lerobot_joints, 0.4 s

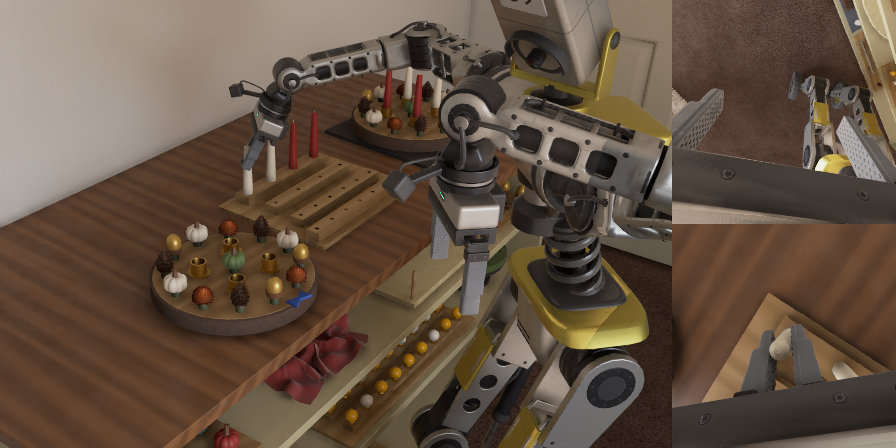R joints 46 84 -58 86 -95 54 2, 462 -530 103, 42 0 -91, 0 -100 0, 15. L joints 7 115 19 119 125 -99 35, 296 341 356, 0 0 -100, 0 -100 0, 110. Torso joints 422. Base. Camera 608 1184 914, -17 -86 -49, -98 18 3
{"right_j1.pos": 46.2, "right_j2.pos": 83.9, "right_j3.pos": -57.6, "right_j4.pos": 86.3, "right_j5.pos": -94.6, "right_j6.pos": 53.7, "right_j7.pos": 2.0, "right_grip.pos": 14, "left_j1.pos": 6.6, "left_j2.pos": 115.2, "left_j3.pos": 19.4, "left_j4.pos": 119.0, "left_j5.pos": 125.0, "left_j6.pos": -98.6, "left_j7.pos": 34.7, "left_grip.pos": 100, "t1.pos": 422.3, "forward.pos": 0.0, "left.pos": 0.0, "turn_left.pos": 0.0}

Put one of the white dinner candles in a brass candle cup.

{"right_j1.pos": 49.2, "right_j2.pos": 85.0, "right_j3.pos": -55.0, "right_j4.pos": 89.3, "right_j5.pos": -95.2, "right_j6.pos": 59.4, "right_j7.pos": 4.2, "right_grip.pos": 0, "left_j1.pos": 6.5, "left_j2.pos": 115.2, "left_j3.pos": 19.4, "left_j4.pos": 119.0, "left_j5.pos": 125.0, "left_j6.pos": -98.6, "left_j7.pos": 34.6, "left_grip.pos": 100, "t1.pos": 422.3, "forward.pos": 0.0, "left.pos": 0.0, "turn_left.pos": 0.0}
